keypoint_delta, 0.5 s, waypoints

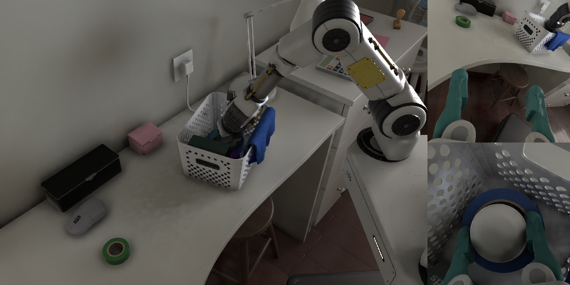R 33 771 872, -18 85 50, 94 0 35, 62. L 84 682 246, -45 27 85, 84 -17 51, 72. Camera 1572, 0 68 73, 100 0 0

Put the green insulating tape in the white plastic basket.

R500501499491499497509499504 L500500500500500500500500500
